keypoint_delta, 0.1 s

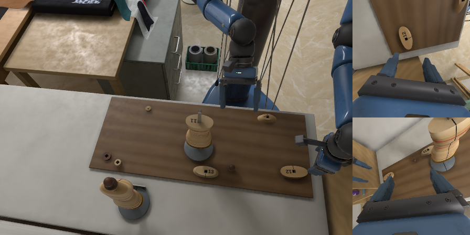R 156 688 411, -2 71 -70, -91 27 30, 94. L 379 745 242, 8 99 11, 49 -13 86, 63. Base. Camera 891, -6 88 48, 100 6 0

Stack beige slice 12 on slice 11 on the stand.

R498525500500500500500500500 L498524500501501501501501501 B500500500
